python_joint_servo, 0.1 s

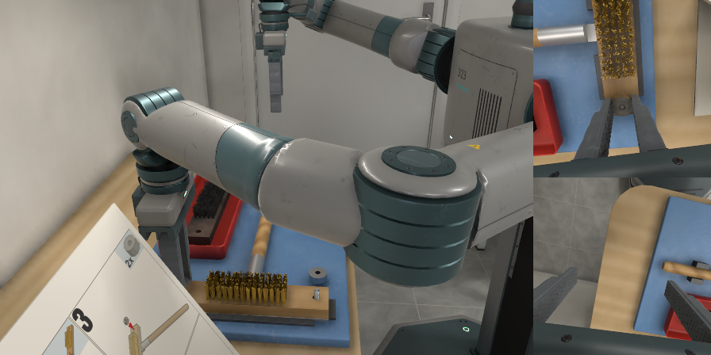R joints 106 66 -81 126 -70 105 -106, 444 -346 168, 0 0 -100, 20 98 0, 128. L joints 94 32 -90 86 -87 93 -138, 680 187 57, 0 0 -100, 20 98 0, 27. Torso joints 555. Camera 613 765 505, -11 -89 -44, -99 14 -4
right.servo_j([1.854, 1.150, -1.418, 2.192, -1.230, 1.833, -1.847])
right.gripper.move(0.128)
left.servo_j([1.645, 0.560, -1.563, 1.496, -1.517, 1.617, -2.409])
left.gripper.move(0.027)
torso.move(0.555)

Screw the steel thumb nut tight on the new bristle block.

left.servo_j([1.644, 0.560, -1.561, 1.495, -1.518, 1.620, -2.488])
left.gripper.move(0.010)
